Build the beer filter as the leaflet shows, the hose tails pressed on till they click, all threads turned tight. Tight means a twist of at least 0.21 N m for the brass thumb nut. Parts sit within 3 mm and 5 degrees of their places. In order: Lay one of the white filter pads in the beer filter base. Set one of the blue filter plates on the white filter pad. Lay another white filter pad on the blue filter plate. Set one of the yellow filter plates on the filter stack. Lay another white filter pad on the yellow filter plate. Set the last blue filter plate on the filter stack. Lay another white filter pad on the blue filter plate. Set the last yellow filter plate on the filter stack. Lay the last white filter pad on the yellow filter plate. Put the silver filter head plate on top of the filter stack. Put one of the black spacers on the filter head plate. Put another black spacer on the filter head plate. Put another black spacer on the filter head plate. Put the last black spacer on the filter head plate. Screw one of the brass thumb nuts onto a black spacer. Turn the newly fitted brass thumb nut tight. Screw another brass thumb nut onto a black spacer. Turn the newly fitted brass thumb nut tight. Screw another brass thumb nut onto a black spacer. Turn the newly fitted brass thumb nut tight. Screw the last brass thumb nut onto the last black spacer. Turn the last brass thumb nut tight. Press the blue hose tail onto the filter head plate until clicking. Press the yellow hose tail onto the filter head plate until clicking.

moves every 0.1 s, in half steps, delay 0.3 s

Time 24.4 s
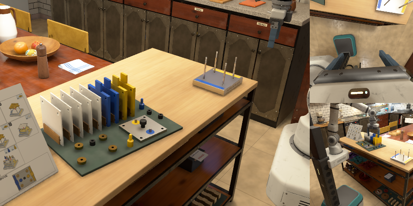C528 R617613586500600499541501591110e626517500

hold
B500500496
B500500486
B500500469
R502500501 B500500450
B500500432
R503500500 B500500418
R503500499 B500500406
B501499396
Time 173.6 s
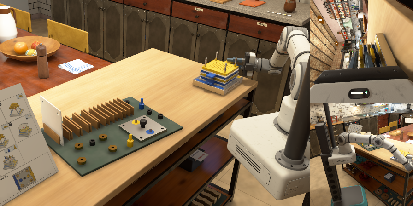C528 R598674680401500512500600499020e643613603

R508498498
R523498498
R543500496
R562500492
R560494491502500501509
R538482493504498500500
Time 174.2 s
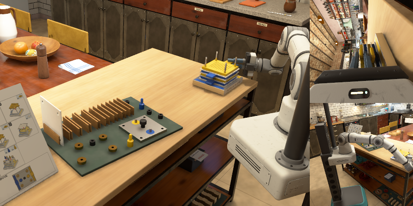C528 R600674680401500512500600499015e644613603

R504460493512494500500
R477434495520490498500
R452420490527488496500
R428420487529488495500
R412430482532490494500
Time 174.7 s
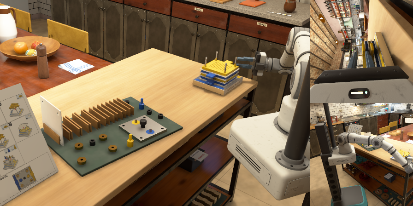C528 R610671679401499511499600503024e650612602

R406440480533490493500
R402448478531492492500
R401454473530494491500
R399460464530498491500
R403466455530500491500
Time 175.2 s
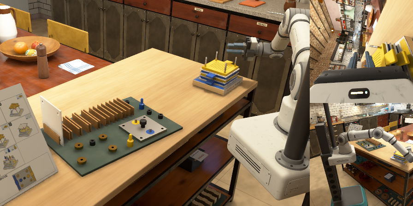C528 R592652675400502502503596528024e640593601

R405476444529502492500
R408486436525506494500
R411492431522510495500
R415496429520512494500
R416498427519514493500
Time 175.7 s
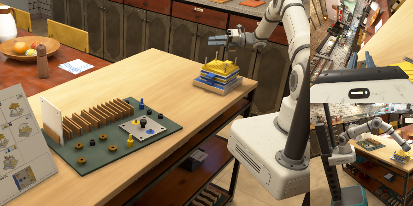C528 R570644667400509501509586550024e626573596

R417500426516516494500
R418498424514518492500
R421498423514520490500
R424498423514520490500
R426500419512518489500
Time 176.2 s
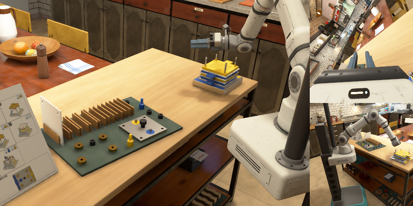C528 R546642648402514515520574564024e612557586

R427500418510518488500
R427498418510518488500
R428500416511516486500
R431500415511514486500
R432502414511514486500
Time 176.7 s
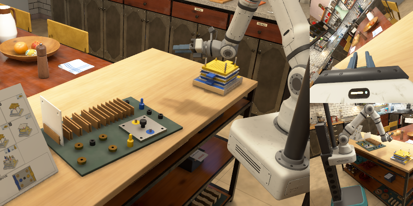C528 R526642628408520533538564567024e596545571

R432500414511514486500
R432502414510514485500
R433502412510512485500
R434504410510510485500
R433504412510510485500
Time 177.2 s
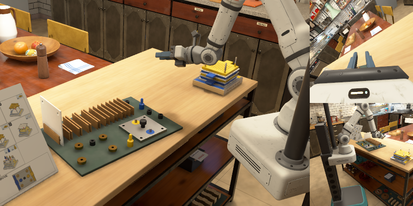C528 R509642607416528547554551567024e581539553

R433504412510510485500
R434504410510508485500
R437506410508506484500
R437506410508506484500
R435508409507506485500
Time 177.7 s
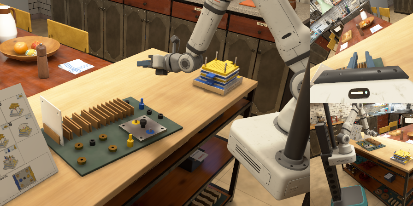C528 R492643585425534557567536565024e568537534

R435510409505504484500
R435510409505502484500
R437510410505502484500
R436512407505500484500
R436514407504500483500
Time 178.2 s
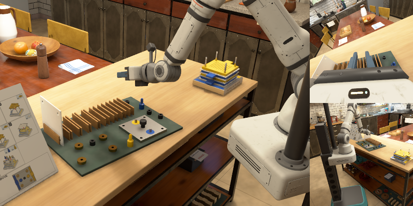C528 R475645562433539563574522564024e559540516

R436514407502498485500
R436514407502496485500
R437514410503494488500
R439516414503494488500
R449514427502494489500
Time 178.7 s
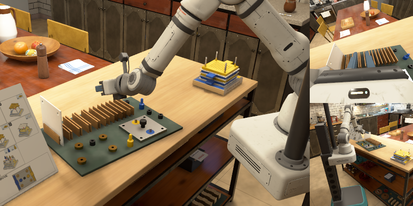C528 R461648541439545566576510564024e551547502

R463510446500496493500
R481504471
R492500490
R498500499500498500500
hold
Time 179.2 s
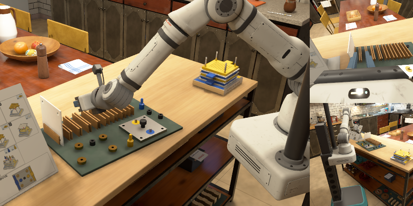C528 R445652519442550564574500567024e545556491

hold
hold
R493508496
R485522490
R469544482501500498500
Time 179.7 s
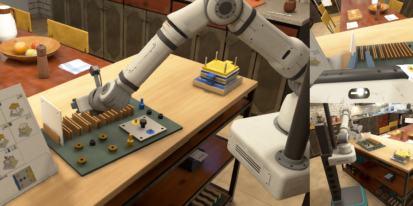C528 R444653517441551563573500568024e544556491

R457560478
R453562484
R454554497
R459542516
R464534527
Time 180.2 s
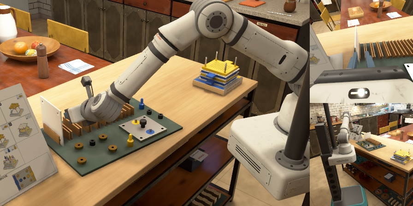C528 R438662514442551564573499568024e539565489

R472524529
R481518523
R489508514
hold
hold
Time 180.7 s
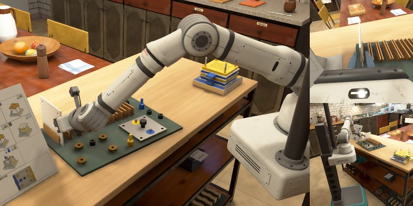C528 R429671518442551564573499568024e532578490

R501498498502500501476
hold
hold
R500500500
hold
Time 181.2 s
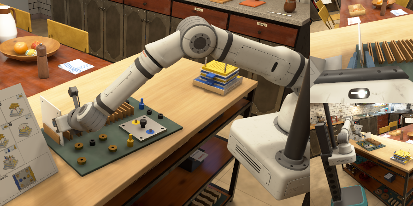C528 R428672519442550564573499568020e531580492

hold
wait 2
R500484500
R500466500
R502442501
R503432502
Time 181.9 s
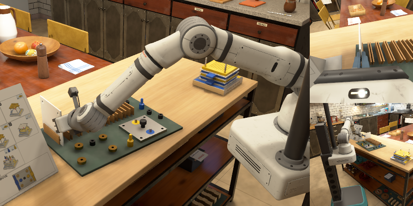C528 R428672519442550564573499568003e531580491

R511428509499500502500
R525436521498500503500
R548444540496500510500
R567452559495500511500
R582464572492502512500
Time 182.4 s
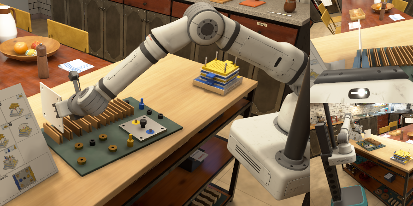C528 R429658520441550564573500568003e535571492

R586474576491502511500
R586482576490502512500
R586486576488500511500
R588488578486500510500
R588488578485502512500
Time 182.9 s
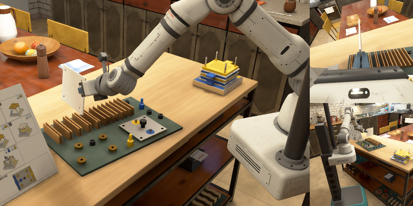C528 R447648536437548561573511568003e547552501

R585490578485502512500
R585492578485502512500
R585492578485502512500
R588494578485502512500
R586494576485502512500
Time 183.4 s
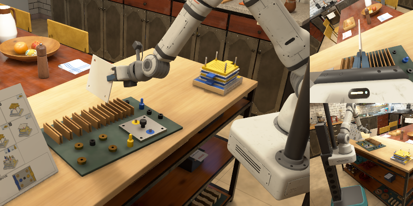C528 R469645555432548555571526565003e559539513

R587496579484502514500
R585496578486502515500
R587498579486502515500
R586498576484502514500
R586498576483502515500
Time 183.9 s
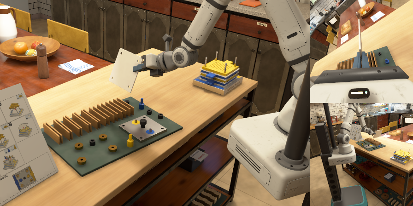C528 R491643575427547549568543559003e572532527

R588500575483500515500
R588502575485500516500
R588502575484498518500
R588502575484498518500
R588502575482498517500
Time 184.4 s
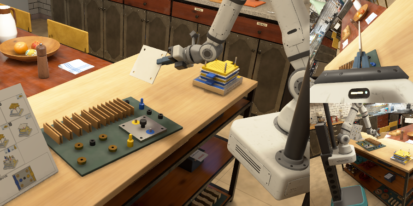C528 R513643594421544544562560551003e584530541

R589502573482496517500
R590502571483496520500
R591502572483496520500
R591504570481494519500
R592504568481494519500
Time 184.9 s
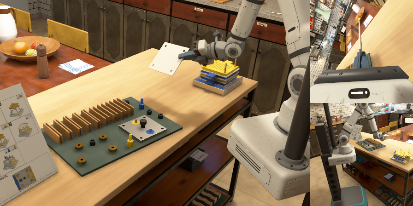C528 R535643613414537535550576542003e598534558

R592506568481494519500
R592506568481494519500
R592506568481494519500
R595506567482494517500
R595508567480494516500
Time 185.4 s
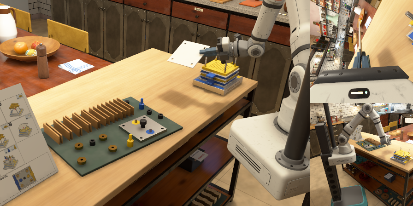C528 R558644630407527526534589530003e615542574

R595510567479496518500
R594512565479496518500
R592516564479496518500
R583524555481496514500
R570534547483498513500
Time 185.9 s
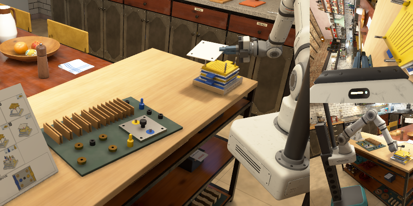C528 R582647647403516517518597514003e632556586

R544536528488500507500
R520532513
R503520502
R499508502500500500500
hold
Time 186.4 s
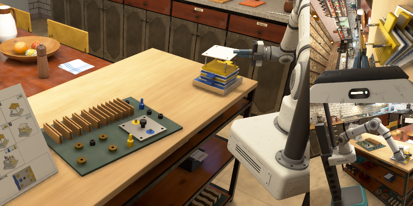C528 R599654658401508513508600501003e645574594

hold
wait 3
R501502498502504501500
R503504499502508501500
R502506501500508500500
R502506501500506500500
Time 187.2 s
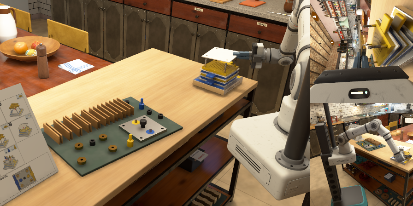C528 R599656659401508513508600501003e645577595

R500510500
R500510500
R500510500
R500508500
R500506500
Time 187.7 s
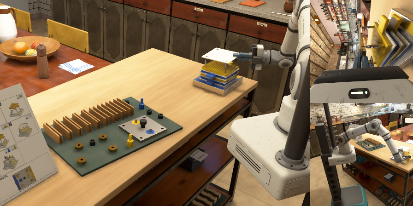C528 R599657659402507518508600501003e645576595

R500504500
hold
hold
hold
R500508500
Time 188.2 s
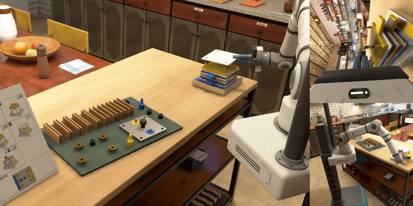C528 R599660659402507518508600501003e645578596

R498518499
R498530499
R498534499
R498532499
R498524499
R498514499
